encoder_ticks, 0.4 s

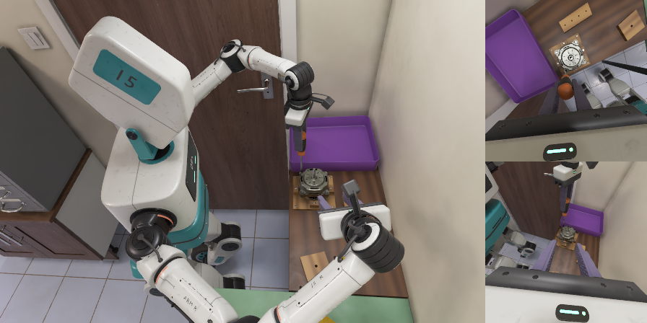R joints 90 50 -57 76 -54 94 -52, 505 -183 323, -1 77 -64, 100 0 0, 50. L joints 114 24 -94 83 -69 99 31, 481 105 232, 0 0 -100, -48 -88 0, 30. Torso joints 280. Base. Camera 347 -581 970, -6 66 -75, 99 -8 -15
3069,2616,1397,2914,1439,3119,1461,50,3342,2325,981,2998,1259,3169,2403,30,280,0,0,2048

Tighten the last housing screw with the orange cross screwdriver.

3071,2614,1397,2911,1439,3121,1462,50,3300,2332,1038,3003,1217,3200,1823,0,279,0,0,2048
